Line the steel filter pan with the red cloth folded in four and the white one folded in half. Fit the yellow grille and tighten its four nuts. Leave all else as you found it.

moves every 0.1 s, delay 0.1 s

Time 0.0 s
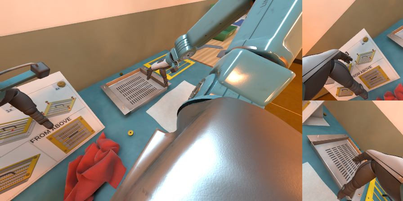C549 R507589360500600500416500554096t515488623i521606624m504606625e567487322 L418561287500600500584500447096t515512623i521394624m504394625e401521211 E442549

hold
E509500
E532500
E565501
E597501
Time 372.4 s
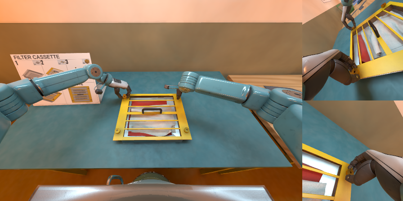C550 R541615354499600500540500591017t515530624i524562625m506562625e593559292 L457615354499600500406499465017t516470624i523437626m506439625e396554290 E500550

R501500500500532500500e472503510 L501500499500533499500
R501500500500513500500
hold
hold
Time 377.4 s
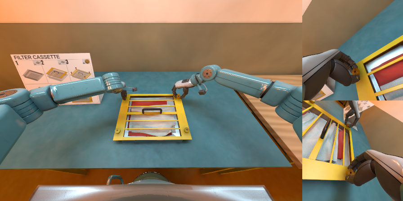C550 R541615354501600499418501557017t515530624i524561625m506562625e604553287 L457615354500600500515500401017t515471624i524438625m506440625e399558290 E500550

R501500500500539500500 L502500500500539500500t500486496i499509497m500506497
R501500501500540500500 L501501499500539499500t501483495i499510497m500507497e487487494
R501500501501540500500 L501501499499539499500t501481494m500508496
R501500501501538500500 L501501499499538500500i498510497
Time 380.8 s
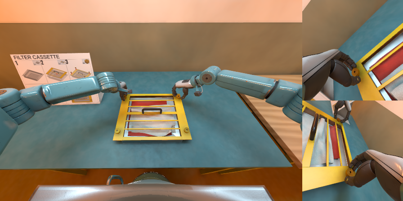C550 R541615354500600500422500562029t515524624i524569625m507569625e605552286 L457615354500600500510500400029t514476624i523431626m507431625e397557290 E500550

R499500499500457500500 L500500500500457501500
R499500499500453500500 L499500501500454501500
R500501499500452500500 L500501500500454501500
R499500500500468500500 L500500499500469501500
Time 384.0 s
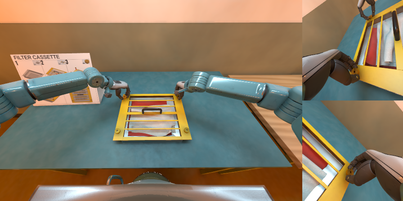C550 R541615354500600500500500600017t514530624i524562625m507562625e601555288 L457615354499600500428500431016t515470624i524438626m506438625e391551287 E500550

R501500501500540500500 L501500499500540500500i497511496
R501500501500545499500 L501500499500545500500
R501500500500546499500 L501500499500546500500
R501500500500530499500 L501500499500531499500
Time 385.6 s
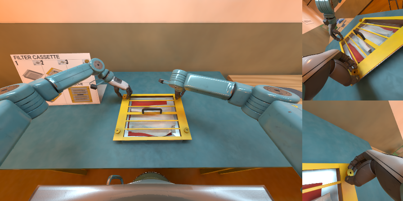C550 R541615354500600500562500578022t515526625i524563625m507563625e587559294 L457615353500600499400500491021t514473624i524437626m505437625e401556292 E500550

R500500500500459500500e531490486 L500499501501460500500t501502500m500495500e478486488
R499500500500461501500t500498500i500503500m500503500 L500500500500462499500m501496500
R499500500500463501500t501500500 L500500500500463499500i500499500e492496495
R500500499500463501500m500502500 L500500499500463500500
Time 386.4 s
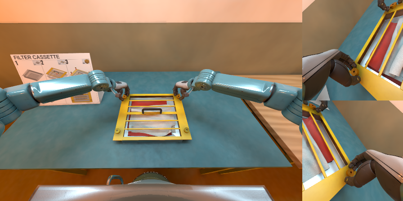C550 R541616354500600499453501588029t515524624i524568625m507569625e605552285 L457615353499600500468499405029t515475624i524431626m506431625e392554287 E500550

R500500500500464500500 L500500500500463500500
R499500500500463500500 L500500500500463500500e523506513
R499500500500459500500e481521509 L499500500500460500500
R499500499500455501500 L499500501500456500500
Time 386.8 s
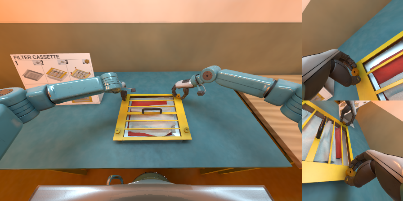C550 R541615354501600500415501552029t515525624i523568625m507569625e603552287 L457615354500600499522500403029t515475624i524431626m506431625e400557291 E500550

R500501498500452501500 L500501500500452500500
R499500500501452500500 L500500500500453501500e543507514
R499500500500468499500 L500500499500469501500
R499499500500487499500 L500500499500488501500
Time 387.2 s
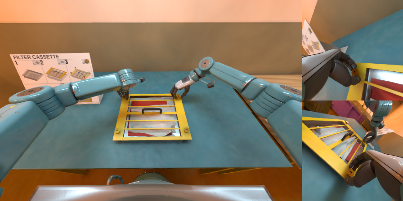C550 R541615354499600500401499487029t515525624i523568625m507569625e588557295 L457615354500600500578500438029t515475624i524431626m506431625e415561297 E500550

hold
L500500500500500500500
Rt500502500i500498500m500499500 Lt500498500i500503500m500502500
Rt500504500i500496500m500496500 L500500500t500495500i500506500m500505500
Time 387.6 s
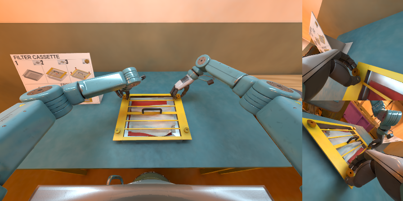C550 R541615354500600500403500476029t515525624i523568625m507569625e583557297 L457615353500600500585500447029t515475624i524431626m506431625e418561298 E500550

Rt500504500i500496500 Lt500495500i500506500m500505500
R501500500t500504500i500496500m500496500 Lt500495500i500506500m500505500
Rt500499500i500496500m500496500 Lt500501500i500506500m500505500
Ri500495500m500496500 Li500501500m500505500
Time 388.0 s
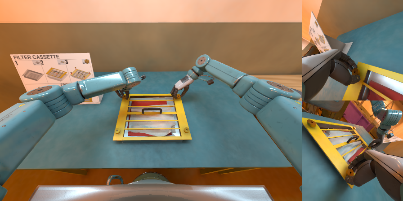C550 R541615354500600500403500476022t515528624i523564625m507565625e583556297 L457615353500600500585500447020t515472625i524436626m506436625e418561298 E500550

Rt501506498i500498499m500498499 Lm500505500
Rt501514497i499495498m499496498 Lt500494499i499505499m500501499
Rt502520494i499492497m499493496 Lt501487497i499509498m500503498
Rt502518495 Lt501483496i498511497m500505497
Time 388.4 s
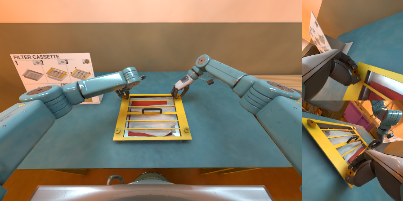C550 R541615354500600500403500476019t515529624i524563625m506563625e583556297 L457615353500600500585500447019t515473625i524438626m507439626e418561298 E500550

R500500500500502500500i498490497m500491497 L500500500500502500500t501485496m499506497
R500500500500519500500 L500500501500519500500m499506497
R500500501500539500500t502517495i498491497m500492497 L500500501500539500500
R500500500500547500500e546498475 L501500500500547500500t502484496i498511497m500506498e459489487
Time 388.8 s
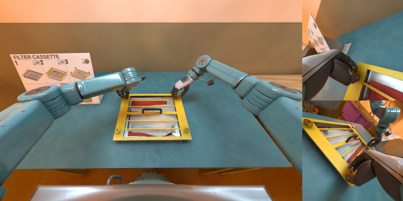C550 R541615354500600500401500487017t515530624i524562625m506562625e587557295 L457615353500600500578500438017t514471624i524439626m506440625e416561297 E500550

R500500501500547500500 L501500500500546500500
R501500501501544501500 L501500500500544499500t502483495i498512496m500507497
R500500500501541501500 L500500500499541499500t502486496i498511496m500506497
R500500500500539501500 L501500500499539500500t502484495i498512496m500507497e477490487
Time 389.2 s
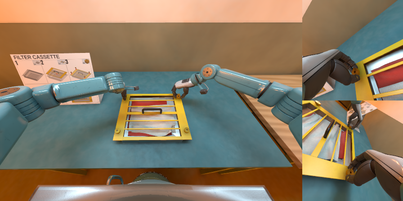C550 R541615354501600500414501551017t515530624i524562625m506562624e603555286 L457615354500600500522500402016t514471624i524439627m506440625e400557291 E500550

R501500500499539501500 L501500500500539500500t503482495i498513496m500508497
R501500500500540500500 L501500499500539499500t503480493i498513495
R501500501500540500500 L501501498499539499500e491485497
R501500501501539501500 L501501499499538500500i497514495m499509496
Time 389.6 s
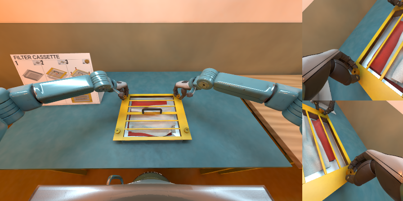C550 R541615354500600499456501590017t515531624i524562625m506563625e606554285 L457615354500600500465500406016t515471624i524439626m507440625e392554287 E500550

R501500501501537500500 L501500499500536500500t503481494
R501500501500536500500 L500500499500536500500
R501500501500537500500 L500500499499536500500
R501500501500537500500 L501500499499537500500e517519508
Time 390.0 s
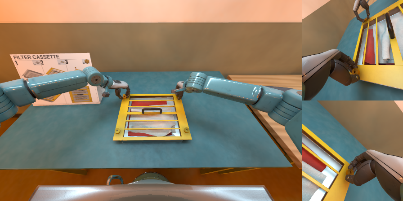C550 R541615354500600500509500600017t515530624i524562625m506562624e600558288 L457615354500600500422500438016t515470624i524438626m506440625e392550287 E500550

R501500501500541500500 L501500499499541500500
R502500500500547500500t501518494 L500500498500547500500
R501500500500538499500 L500500498500538500500
R501500500500518499500 L500500498500519500500
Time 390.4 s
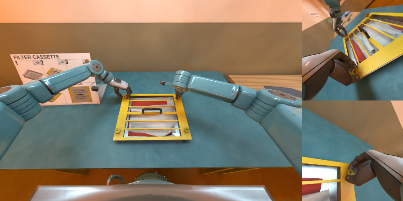C550 R541615354499600500565500576017t515530624i524562625m506562624e586562294 L457615354500600500400500493016t515470624i524438626m506440625e402557293 E500550

hold
hold
Ri499492498m500494498 L500500499t504481494i498513495
R501500500499498500500t501509498i499496499m500497499 L500500499500498501500t502491498i499506498m500504498
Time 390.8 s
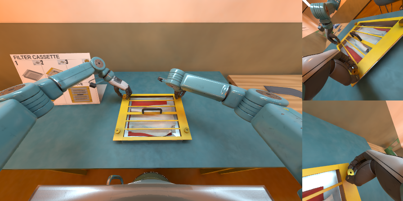C550 R541615354500600501576500565017t514530624i524561625m506562624e582563295 L457615353501600500401501510016t514471624i524439626m506440625e407557295 E500550

R501500500499496500500t500499500i499500500m500500499 L500500499500496501500t500501500i500499500m500499500
R501500500500495500500i500501500m500501500 L499500499500495501500
R501500500500492500500t500499500i500502500m500502500e509495499 L499500499500492501500t500501500i500498500m500498500
R501500500500476500500t500499500i500502500m500502500 L499500500500476501500t501501500i500498500m500498500
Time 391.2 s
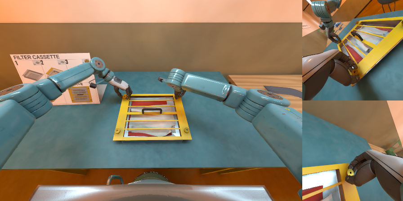C550 R541615354500600500573500568020t514528624i524563625m506563624e583563295 L457615353500600500400500506019t513473624i524438626m506438625e405557294 E500550

R500500500500460500500t499498500i500503500m500503500 L499500500500460501500t501503500i500497500m500497500
R500500499500456500500t499498500 L500500500501456500500t501505500i500493500m500493500
R500500499500459500500t499498499m500502500e531490485 L500500500501459499500t501502500i500495499m500494499
R499500500500461501500t500499500i500502500 L501500500500462499500t501500500
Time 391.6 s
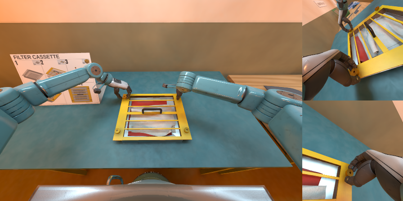C550 R541615354500600500535500594026t514525624i524566625m506566625e594560291 L457615354499600500409499459027t514476624i524434626m506434626e395556289 E500550

R499500500500461501500i500502500m500502500 L501500500500462500500m500499500
R500500500500461500500i500502500 L501500500500462500500m500501500
R500500500500461500500t501501500m500501501e513488493 L500499500501461500500
R500500499499461501500i500501500e508484498 L499499501501460500500i500501500
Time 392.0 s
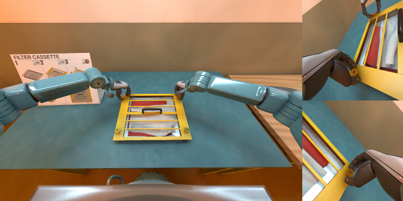C550 R541615354500600500478500598029t514524624i524568625m506568625e604557285 L457615353499600499444499417030t515476624i524431625m506430625e391553286 E500550

R500500500500462501500 L500499501501461499500
R501500501500462500500 L500500501500462499500
R500499501500462500500 L500500501500462500500
R499499500500461500500 L500500501500461501500
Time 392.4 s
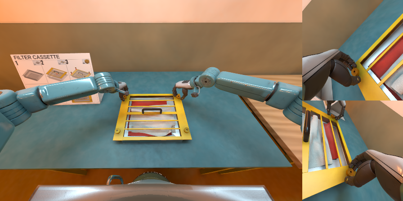C550 R541616354500600499429501571029t515525624i524569625m506568625e605552285 L457615354500600500498500400029t515476624i524431625m506431625e395557288 E500550

R499500499500459500500 L500500500500459500500
R499500499500456500500 L500500500500456500500
R499500499500452500500 L499501499500453501500e540508515
R499501499500455501500 L499501499500456501500
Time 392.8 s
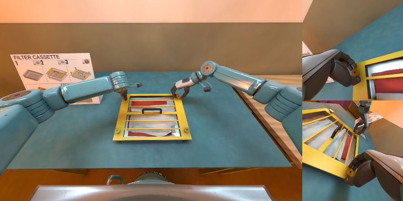C550 R541615354500600500402501519029t515525624i524569625m506568625e597556291 L457615354501600500555500417029t515476624i524432625m506431625e408562294 E500550

R499500500501472501500 L500500500500473501500
L500500499500490500500
hold
R501500500500500499500
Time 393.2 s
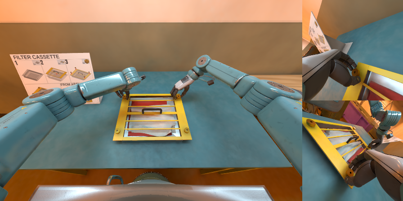C550 R541615354499600500403499476029t515525624i524569625m506568625e584556297 L457615353500600500585500447029t515476624i524432625m506431625e419564297 E500550

hold
hold
hold
hold
hold
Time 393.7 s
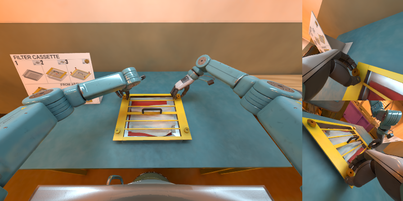C550 R541615354500600500403500476029t515525624i524569625m506568625e584556297 L457615353500600500585500447029t515476624i524432625m506431625e419564297 E500550

R500499499
hold
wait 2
Rt500503500i500497500m500496500 Lt500496500i500503500m501502500
Rt500505500i500495500m500495500 Lt500495500i500505500m501504500
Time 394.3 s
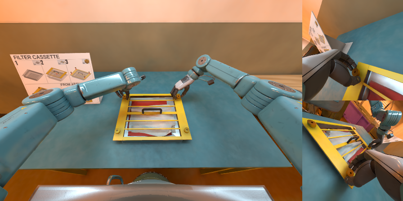C550 R541615354500600500403500476029t515525624i524569625m506568625e584556297 L457615353500600500585500447029t515476624i524432625m506431625e419564297 E500550

Rm500495500 Lt500495500
Rt500504500i500495500m500494500 Lt501500500i500505500m500504500
Rt500499500i500495500m500499500 Lt500501499i500505500m500504500
Ri500495500 Lt500501500i499500500m500504501
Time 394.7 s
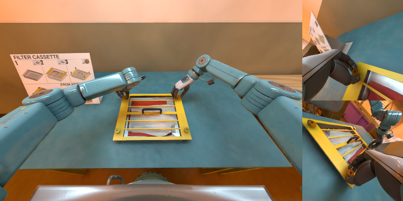C550 R541615354500600500403500476021t515528624i524564625m506564626e584556297 L457615353500600500585500447022t515473625i524436625m507434625e419564297 E500550

Rt500501500i500499500m500498499 Lm500504501
Rt501510498i499498499m500494498 Li500499500m500505500
Rt501516496i499495498m500492497 Lt501494498i500504499m499502498
Rt501516496i499494498m500492497 Lt501486497i499508498m499505497
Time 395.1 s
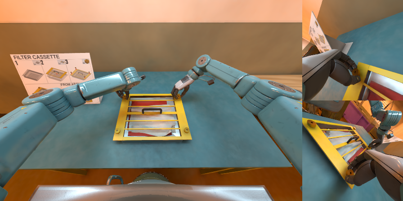C550 R541615354500600500403500476018t515529625i524561625m507562626e584556297 L456615353500600500585500447021t515474625i524437626m507439626e419564297 E500550

Ri499494498m499492497 Lt502480494i498511497m499508496
Rm499491497 Lt501487497i499507498m500506497
R499500500500505500500i499493498 L500500500500505500500i499507498
R500501501500523500500t501515496 L500500501500523500500
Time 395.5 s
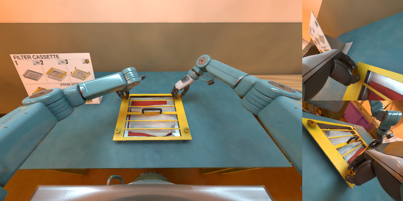C550 R541615353500600500403500477017t516529625i524561625m506562626e584556297 L457615353500600500584500446018t515472624i524438625m506439625e419564297 E500550

R500501501500541500500 L501500501500541500500t500488497e464491490
R500500501500547500500t500517494m500491496 L501500500500547500500
R501501501500545500500t501520493i498492497m500489495e533491481 L501500500499545500500
R501501501500542501500 L501500500499541500500
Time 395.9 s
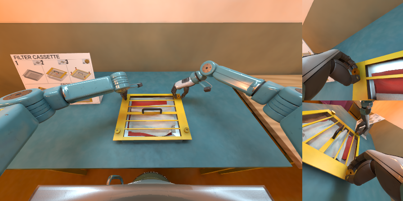C550 R541615354501600500405501532017t516530624i524560625m507562626e598557290 L457615354500600500542500409018t515472624i524438625m506439625e406561294 E500550

R501500500500539501500 L501500500500539500500t501485496i499509497m500507497
R501500500500538500500 L501500500500538499500t501483495i498510497m499508497
R501501500500538500500 L501500499500538499500t501482495m499509497e480488490
R501501500500539500500 L501500499500539500500t501488497i499507498m500507498
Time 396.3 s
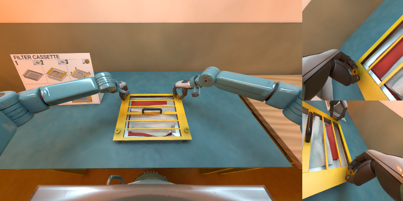C550 R541615354501600500438501578016t516530624i524560625m507562626e606552285 L457615354500600500486500401017t515471624i524439625m506438625e395558288 E500550

R502500500500540501500 L500500499499539500500t501486496i499509497m500508497e491485497
R502500500500540500500 L500501499499538500500t502484495i498510497m500509496
R502500500500538500500 L500501499500537500500t502483495m500510496
R502500500500538500500 L500500499500537500500
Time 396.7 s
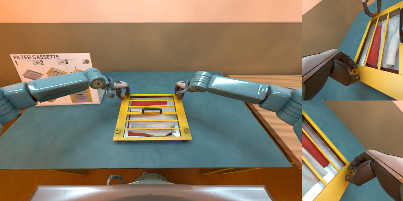C550 R541615354500600500490500599016t516530624i524561625m507563626e604555286 L457615354499600500435500424017t514471624i524438626m506438625e391552286 E500550

R502501500500539500500 L500500499499538500500i499511496
R502500500499539499500 L500500499499539500500
R502500500499543499500 L500501499499543500500
R502500499499547500500 L500500498500547500500
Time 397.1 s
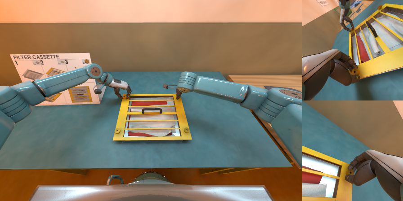C550 R541615354499600500545500589017t516530624i524561625m507562626e594559291 L457615354500600500404500471017t515471624i525439625m507438625e395555289 E500550

R502500499500534500500 L500500498500535500500
R502500498500515499500 L500500498500515500500
R501500498
hold
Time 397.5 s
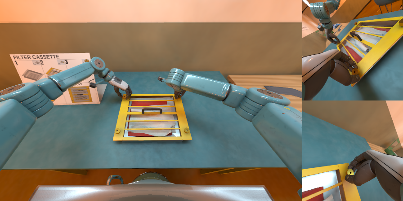C550 R541615354500600501576500565017t516530624i524560625m507562625e582563295 L457615353501600500401501510017t514471624i525439625m507438625e406557295 E500550

hold
R501500499499497500500t499517495i499493498m499491497 L500500499500498501500t503485496i498508498m499508497
R501500499499495500500t500507498i500497499m499496499 L500500499500496501500t501494499i499503499m500503499
R501500499500495500500t500499500i500501500m500501500 L500500499500495501500t500501500i500499500m500499500
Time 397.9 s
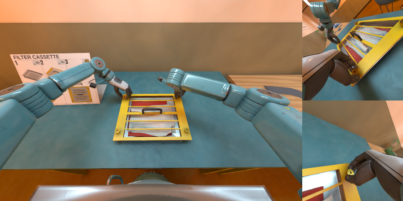C550 R541615354500600500575500566017t516530624i524561625m507562626e582563295 L457615353500600500400500508017t514471624i525439625m506438625e406557295 E500550

R501500499500492500500t500499500e509495498 L499500499500492501500
R501501500499476500500t499499500i499502500m501502500 L499500500500476501500t501501500i500498500m500498500
R500501500499459500500t499499500i500502500m500502500 L499500500500460500500t501502500i500498500m500498500
R500500499500455500500t499496500i500505500m500505500 L500500500501456499500t500504500i500495500m500496500
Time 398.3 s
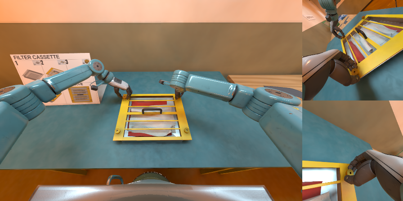C550 R541615354500600500557500582022t518527625i524563625m507564626e587561294 L457615353499600500401499483021t514473624i525437625m507435626e401557292 E500550

R500500499500459501500t498497500i500505500m500505500e532490485 L500500501501459499500t501503500i499494500m500495499e477487488
R499500500500461501500i500504500m499504500 L501500501500462500500t501501500
R499499500500462501500t499500500 L500500500500463500500i499498500m500499500e492496495
R500500499500462500500t499501500 L501499499500463499500
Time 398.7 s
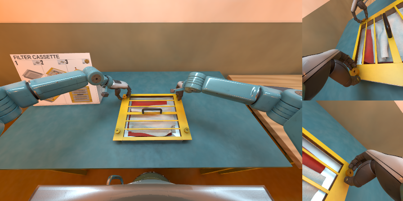C550 R541615354500600500500500600030t516524625i524568625m507569626e600557288 L457616353499600499428499431030t515476624i524431626m507431625e391552287 E500550

R500500500500462500500 L500499500500462499500i500501500
R499500500499461501500e508483498 L500499501501461500500
R500500500499461501500 L500500501501461500500
R501499501501462500500 L500500501501461500500
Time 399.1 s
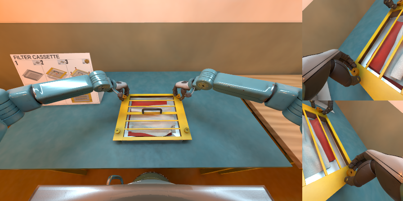C550 R541615354500600499446501584029t515524625i524568625m506569626e606553285 L457615353500600500475499403029t515475624i524431625m507431626e392555287 E500550

R500500500501463500500 L500500500500462500500
R499499500500462500500 L500500501500461500500
R499500500500459500500 L500501501500459500500e530507515
R499500499500456500500 L500500500500457500500
